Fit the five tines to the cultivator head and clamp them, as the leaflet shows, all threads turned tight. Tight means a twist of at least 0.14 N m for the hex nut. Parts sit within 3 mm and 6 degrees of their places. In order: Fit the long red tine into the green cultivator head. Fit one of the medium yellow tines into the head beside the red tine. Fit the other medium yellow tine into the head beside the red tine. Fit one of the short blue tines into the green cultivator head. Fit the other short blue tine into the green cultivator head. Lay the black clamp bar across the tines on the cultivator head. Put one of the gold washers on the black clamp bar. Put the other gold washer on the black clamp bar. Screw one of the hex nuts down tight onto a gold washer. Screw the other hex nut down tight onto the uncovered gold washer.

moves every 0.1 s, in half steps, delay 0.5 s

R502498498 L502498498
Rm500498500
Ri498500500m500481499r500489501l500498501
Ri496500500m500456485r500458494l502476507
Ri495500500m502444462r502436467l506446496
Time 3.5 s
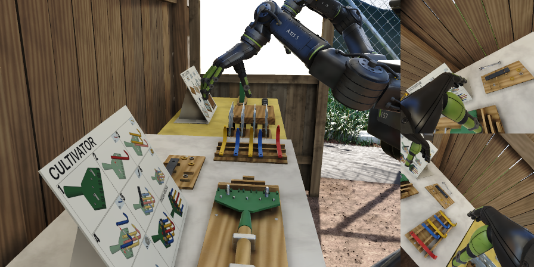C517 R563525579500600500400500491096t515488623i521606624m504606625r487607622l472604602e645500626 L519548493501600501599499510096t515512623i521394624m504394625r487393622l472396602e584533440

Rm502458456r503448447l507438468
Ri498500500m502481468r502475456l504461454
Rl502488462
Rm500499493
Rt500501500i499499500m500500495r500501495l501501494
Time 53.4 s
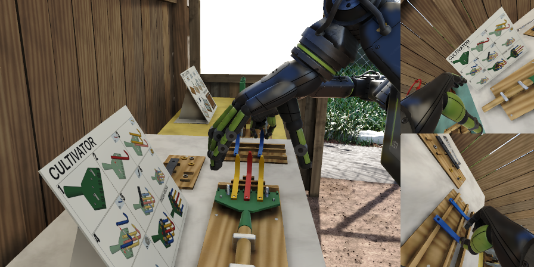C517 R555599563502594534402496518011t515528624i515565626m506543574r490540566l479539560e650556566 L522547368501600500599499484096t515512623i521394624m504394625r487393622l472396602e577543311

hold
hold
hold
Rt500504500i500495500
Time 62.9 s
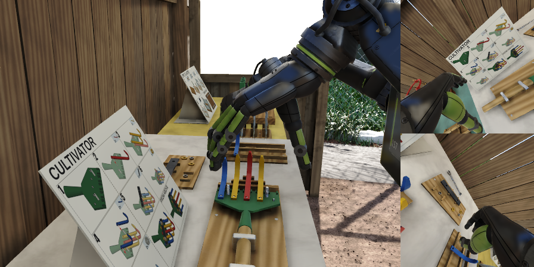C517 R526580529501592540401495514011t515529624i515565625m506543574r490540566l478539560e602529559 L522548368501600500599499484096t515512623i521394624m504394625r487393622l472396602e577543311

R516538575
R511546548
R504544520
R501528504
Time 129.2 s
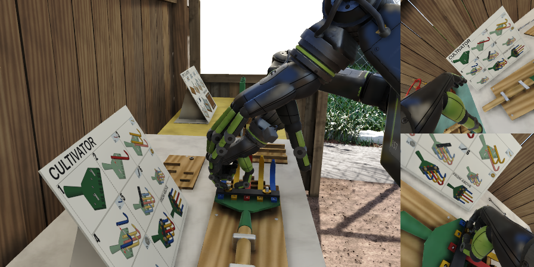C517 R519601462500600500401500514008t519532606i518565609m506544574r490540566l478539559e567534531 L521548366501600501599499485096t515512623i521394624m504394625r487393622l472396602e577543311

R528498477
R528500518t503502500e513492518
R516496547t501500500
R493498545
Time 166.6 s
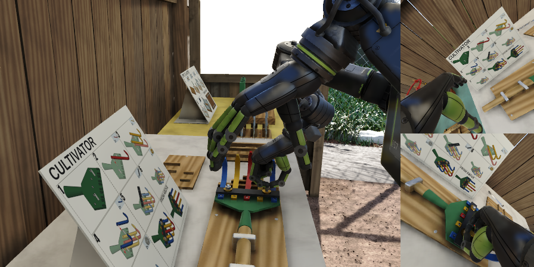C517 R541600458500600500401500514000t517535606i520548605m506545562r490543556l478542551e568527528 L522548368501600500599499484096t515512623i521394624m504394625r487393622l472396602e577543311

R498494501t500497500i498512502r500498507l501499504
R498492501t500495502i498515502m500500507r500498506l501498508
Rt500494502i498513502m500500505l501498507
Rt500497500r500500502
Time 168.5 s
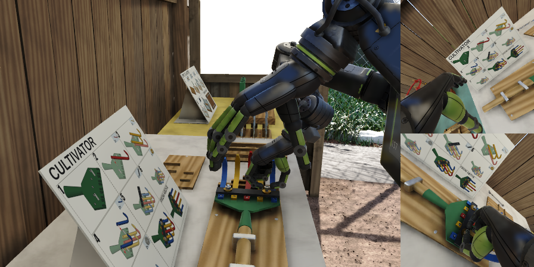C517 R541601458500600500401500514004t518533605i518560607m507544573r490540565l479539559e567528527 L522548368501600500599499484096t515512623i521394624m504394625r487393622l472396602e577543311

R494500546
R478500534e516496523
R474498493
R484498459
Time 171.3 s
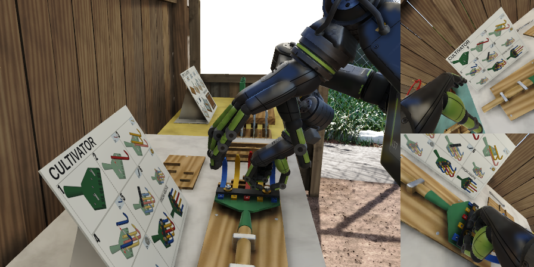C517 R541601456500600500401500514007t516531607i518562608m506544574r490540566l479539560e566528525 L522547368501600500599499484096t515512623i521394624m504394625r487393622l472396602e577543311

R506498454
R526498468
R527498504t505503498
R519498541
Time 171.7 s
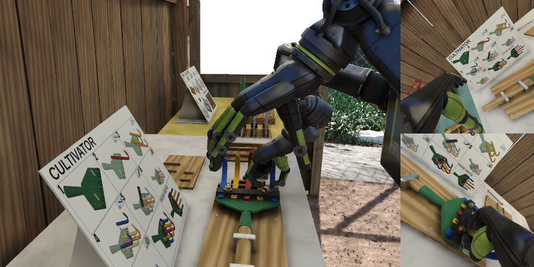C517 R540601462500600500401500514006t518532606i518563608m506544574r490540566l479539560e569528530 L522547368501600500599499484096t515512623i521394624m504394625r487393622l472396602e577543311

R497498547t501500500
R479500531t500499500e514496520
R472498492
R483498457t499500500
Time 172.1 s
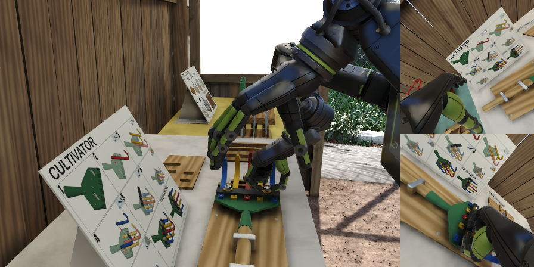C517 R542602455500600500401500514006t517532607i518562608m506544574r490540566l479539560e566528526 L522548367501600500599499485096t515512623i521394624m504394625r487393622l472396602e577544311

R506498454
R527498467t506501500
R527498495
R519500536t504500500
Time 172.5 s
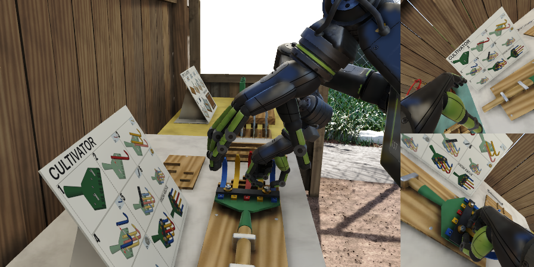C517 R540601462500600500401500514006t518532606i518562608m506544574r490540566l479539560e569528530 L522547368501600500599499484096t515512623i521394624m504394625r487393622l472396602e577543311

R499498545t502500500
R480500532e515496521
R472498495
R484498459
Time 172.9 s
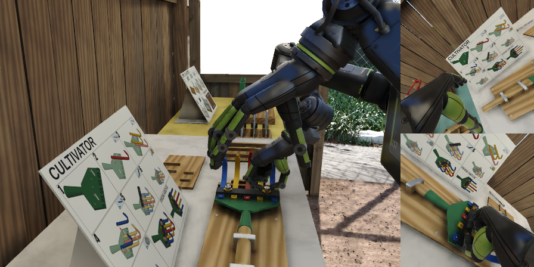C517 R542601456500600500401500514006t516532606i518562608m506544574r490540566l479539560e566528526 L522548368501600500599499485096t515512623i521394624m504394625r487393622l472396602e577543311

R506498454
R526498465t506500500
R530498493
R520500533t505500500
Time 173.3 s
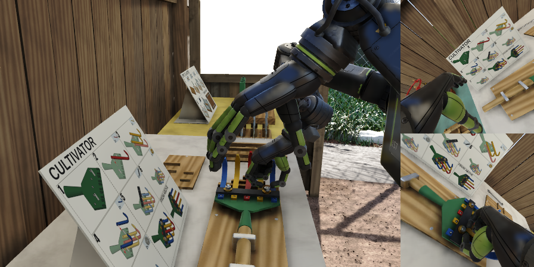C517 R540602462500600500401500514006t518532606i518563608m506544574r490540566l479539560e569528530 L522547368501600500599499484096t515512623i521394624m504394625r487393622l472396602e577543311

R497500544t502500500
R480500532e515496521
R473498496
R482498460
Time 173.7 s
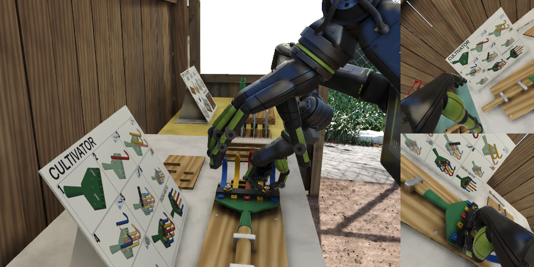C517 R542602456500600499401500514006t515532606i518562608m506544574r490540566l479539560e566529526 L522548368501600500599499484096t515512623i521394624m504394625r487393622l472396602e577543311

R506498454
R526498465t506501500
R527498498t506502499
R519500539t502500500
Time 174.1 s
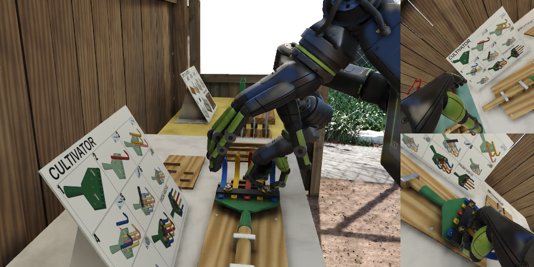C517 R540602462500600500401500514006t518532606i518563608m506544574r490540566l479539560e569528530 L522547368501600500599499484096t515512623i521394624m504394625r487393622l472396602e577543311

R497498547e526496541
R478500533e516496526
R474498493e492498484
R484498459
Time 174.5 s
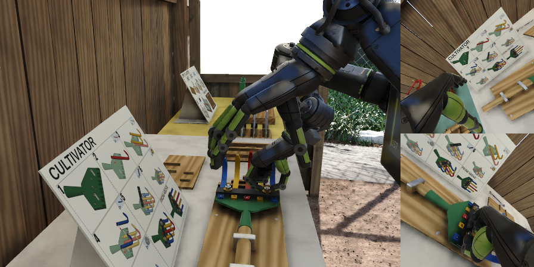C517 R542602455500600500401500514006t516532607i518562608m506544574r490540566l479539560e566529526 L522548368501600500599499485096t515512623i521394624m504394625r487393622l472396602e577543311

R506498454
R527498467t506501500
R530498493t510501499
R520500533t505501499
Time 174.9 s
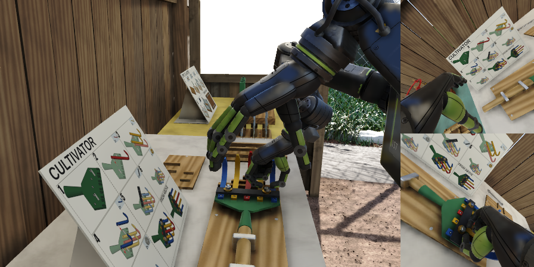C517 R540602462500600500401500514007t518532607i518563608m506544574r490540566l479539560e569528530 L522547368501600500599499484096t515512623i521394624m504394625r487393622l472396602e577543311

R497498544t502500500
R480500532
R473498496e493498485
R482498460t499500500e474494454
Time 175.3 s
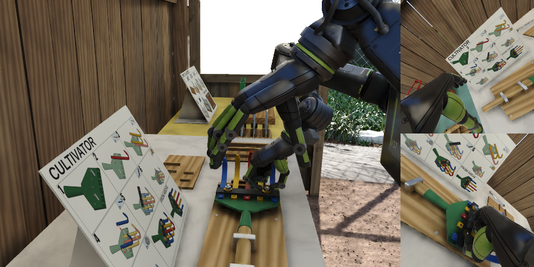C517 R541602456500600499401500514007t515531607i518562608m506544574r490540566l479539560e566528526 L522547368501600500599499484096t515512623i521394624m504394625r487393622l472396602e577543311

R491498455
R494498468
Rt509503498
Rt504503498
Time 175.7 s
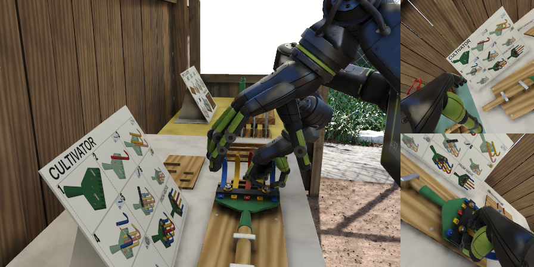C517 R540602462500600500401500514006t518532606i518563608m506544574r490540566l479539560e569529530 L522547368501600500599499484096t515512623i521394624m504394625r487393622l472396602e577543311

Rt501501499
Rt499500500
R505496503
R505496503
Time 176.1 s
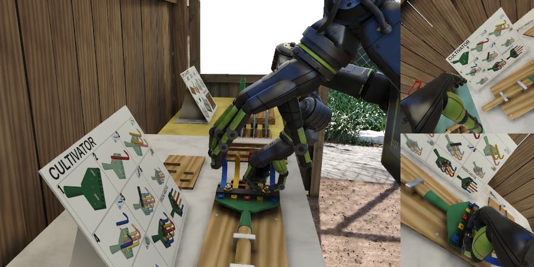C517 R539602455500600500401500514007t517531607i518562608m506544574r490540566l479539560e566528525 L522547368501600500599499485096t515512623i521394624m504394625r487393622l472396602e577543311

R504498505
R503498503
hold
Rt500499500
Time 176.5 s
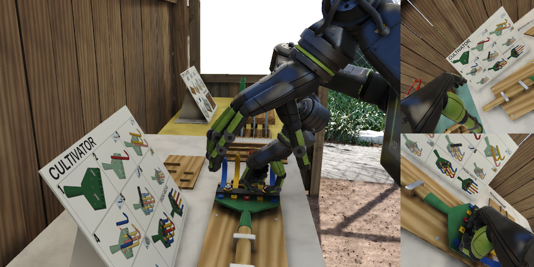C517 R538602455500600500401500514006t518532606i518562608m506544574r490540566l479539560e566528525 L522548368501600500599499485096t515512623i521394624m504394625r487393622l472396602e577543311

R504498502
R520498502500494500500
R535498502500490500500
R531498521500488500500
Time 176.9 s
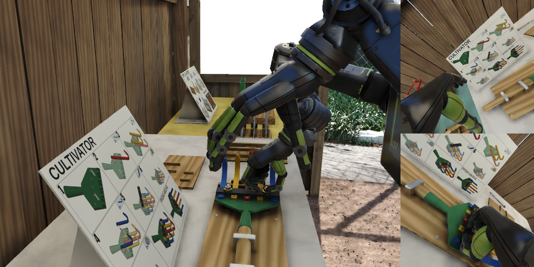C517 R538602456500600500401500514006t518532606i518562608m506544574r490540566l479539560e566528525 L522548368501600500599499485096t515512623i521394624m504394625r487393622l472396602e577543311

R514498545500486500500
R492502543500486500500e534502550
R473502517500488500500i500496499e515498521
R475498479500488500500i500499500e491498489
R493498454500486500500e477498467
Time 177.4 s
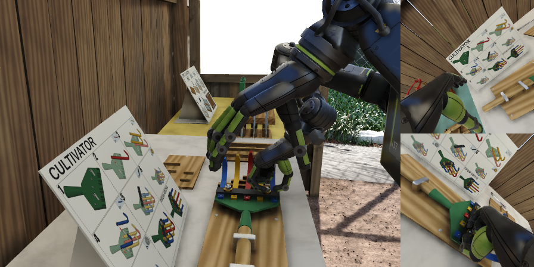C517 R543601457500600500400500508008t518531606i518565609m506544574r490540566l479539560e567528528 L522548367501600500599499484096t515512623i521394624m504394625r487393622l472396602e577543311

R519498463500486500500t501501500
R531498487498488501500t503502499
R525500524500488500500
R504500549500488500500
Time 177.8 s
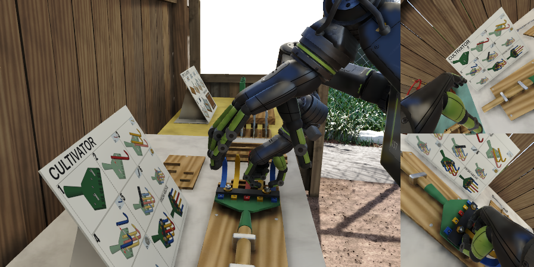C517 R540602462500600500400500500007t518531606i518562608m506544574r490540566l479539560e572528535 L522547368501600500599499484096t515512623i521394624m504394625r487393622l472396602e577543311

R483500542500488500500
R472500513498486501500i500496499
R481498477500488500500i500499499e486494480
R503498453500488500500e475490466
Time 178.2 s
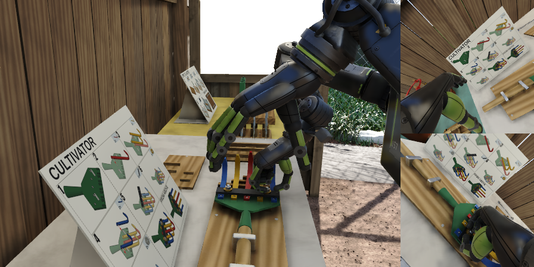C517 R543602457500600500401500488008t518532606i518565609m506544574r490540566l479539560e571528534 L522548367501600500599499485096t515512623i521394624m504394625r487393622l472396602e577543311

R524498467500486500500
R535498492498486501500
R520500527500488500500
R496498548500488500500
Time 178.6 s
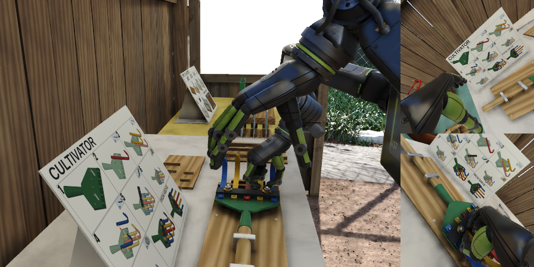C517 R539602462500600500402500480006t518532606i518562608m506544574r490540566l479539560e575530540 L522547368501600500599499484096t515512623i521394624m504394625r487393622l472396602e577543311

R472498541501490502500i499499500
R456500526501492502500i499498500
R474500500499492498500e491492486
R509500464499488498500i500499500
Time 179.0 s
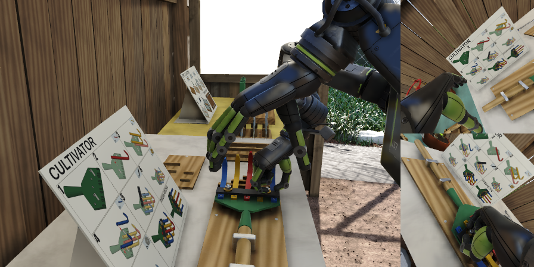C517 R544602457500600500405500469007t517531606i518562607m506544574r490540566l479539560e573529537 L522548367501600500599499485096t515512623i521394624m504394625r487393622l472396602e577543311

R530498470501488502500
R537496495500488503500
R516496528498488501500
R486498546500486500500
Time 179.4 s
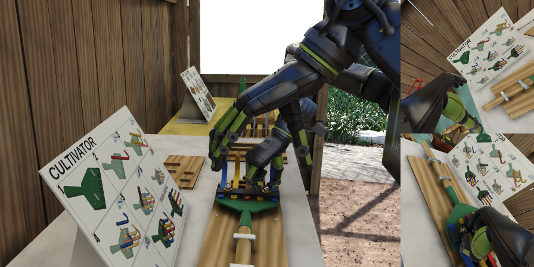C517 R539602461500600500408500460006t518532606i518563608m506544574r490540566l479539560e578530542 L522547368501600500599499484096t515512623i521394624m504394625r487393622l472396602e577543311

R464500535502488499500
R462502508500490500500e495492494
R490500472498488501500i500498499e477490475
R522498458500488500500
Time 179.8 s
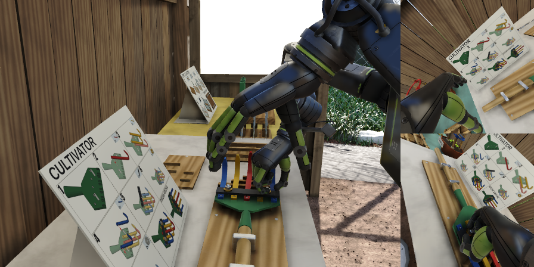C517 R544602457500600499413499450007t517532606i518564609m506544574r490540566l479539560e579529543 L522548367501600501599499485096t515512623i521394624m504394625r487393622l472396602e577544311

R539498478500488500500
R538496505500486500500
R507498533500486500500
R476498543498488501500
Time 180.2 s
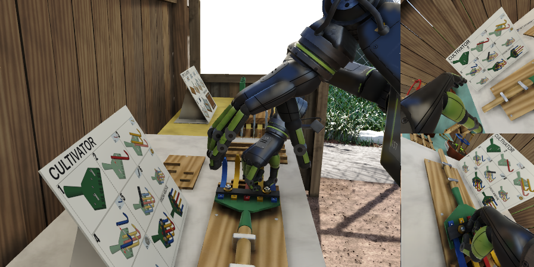C517 R538602459500600500418500442007t517531606i518562608m506544574r490540566l479539560e579528543 L522547369501600500599499484096t515512623i521394624m504394625r487393622l472396602e577543311

R459502526501490502500i499499500
R450502508501492502500i499499500
R469500494501492502500
R495498488501492502500i498505503e486488480
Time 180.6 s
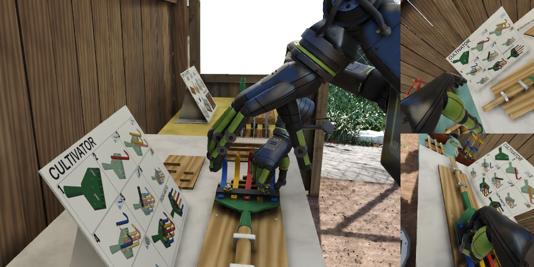C517 R544602458500600500424500435006t517532606i518562608m506544574r490540566l479539560e580527543 L522548367501600500599499484096t515512623i521394624m504394625r487393622l472396602e577543311

R526498484i499502501
R527496495
R509494511
R490496519
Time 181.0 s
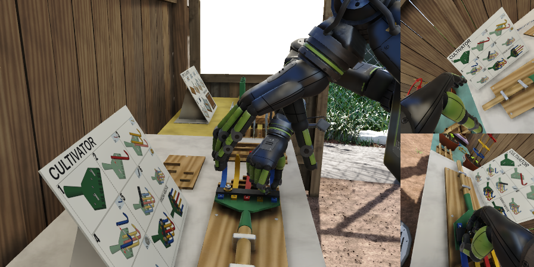C517 R540602458499600501432500427006t518531607i519561607m506544574r490540566l479539560e580527543 L523547367500600500599500485096t515512623i521394624m504394625r487393622l472396602e577543311

R484500516
R494502508
R500502503
hold
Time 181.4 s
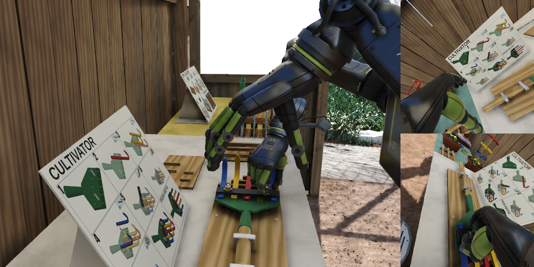C517 R543602457500600500434500425006t518532606i518562608m506544574r490540566l479539560e581525544 L522548368501600500599499484096t515512623i521394624m504394625r487393622l472396602e577543311

hold
Ri500499499
hold
hold
